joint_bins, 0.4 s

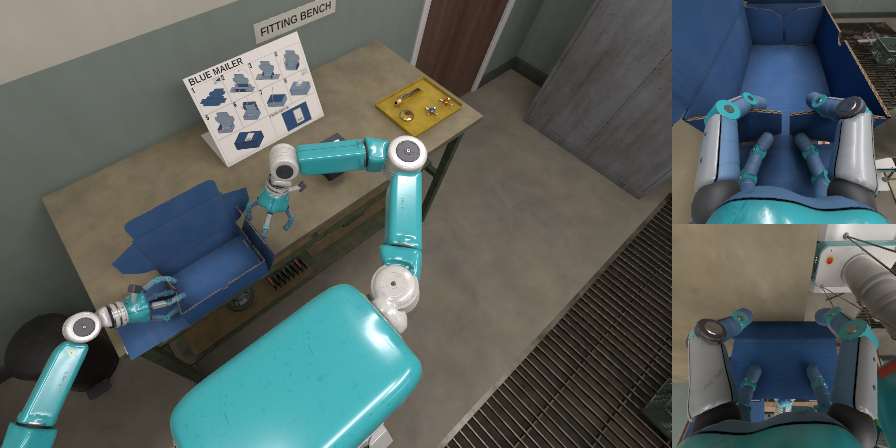R joints 90 70 -74 110 112 -71 -77, 443 -188 952, 1 34 -94, -70 67 24, 87, tips 0 -51 123, 51 0 123, 0 50 123, -50 0 123. L joints 46 57 -44 105 -61 51 -104, 446 114 880, -1 -89 -46, -72 -31 62, 53, tips 0 40 123, 33 0 123, 0 -27 121, -28 0 121. Torso joints 355. Base. Camera -71 19 1820, 39 -35 -85, -63 -78 3

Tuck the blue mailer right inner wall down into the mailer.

137 93 118 121 115 135 156 172 128 126 128 131 128 128 128 132 128 123 128 128 128 128 128 128 128 128 127 79 128 129 128 129 128 128 128 127 128 126 128 129 129 128 128 128
